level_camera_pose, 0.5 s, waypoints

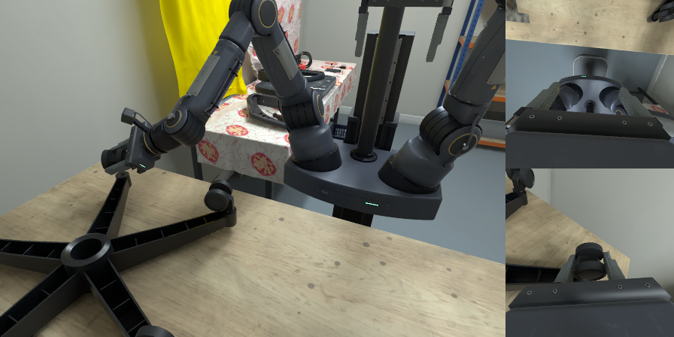R -348 358 634, -88 45 15, -7 -43 90, 49. L 256 102 571, 0 100 0, -90 0 43, 110. Camera 463, -1 52 85, 100 1 0
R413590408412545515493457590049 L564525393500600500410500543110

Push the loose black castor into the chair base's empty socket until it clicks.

R413592407412545515493457590039
